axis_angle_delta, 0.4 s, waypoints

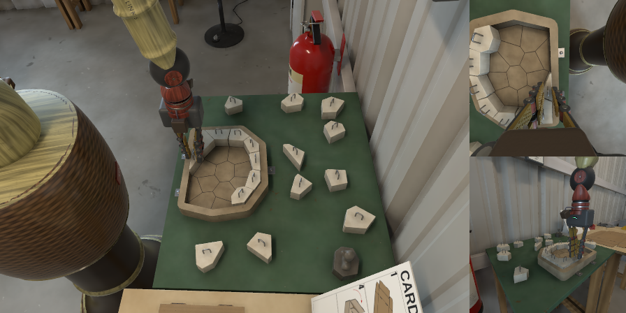R 397 21 64, -2 -1 -100, -96 29 1, 18. Base. Camera 436 -567 780, 7 60 -80, 97 -23 -9

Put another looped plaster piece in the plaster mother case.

position: 0.5 -0.1 1.9; rotation: -0.17 0.28 0.94 0.3
base: 0.0 0.0 0.0
